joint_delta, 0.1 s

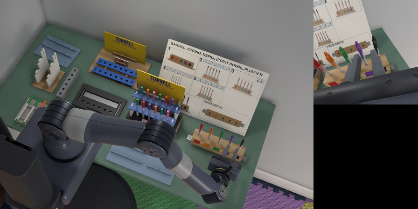R joints 87 75 59 80 74 48, 306 -569 143, 95 -2 -30, -2 -100 0, 22. Torso joints 572. Base. Camera -488 -543 1689, 48 17 -86, 41 -91 4

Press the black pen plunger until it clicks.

R503579423590569480500
